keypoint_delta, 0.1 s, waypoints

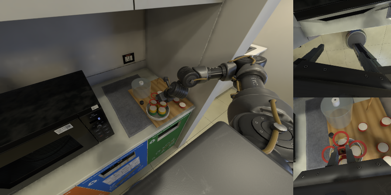R 83 510 494, -34 78 53, 84 0 55, 21. L -439 266 0, 0 100 0, 98 0 21, 110. Base. Head -32 46. Camera 1586, 0 72 69, 100 0 0

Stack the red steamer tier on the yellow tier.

R500520500518500512482500488 L500501500500500502500499500 B500500499 E501500
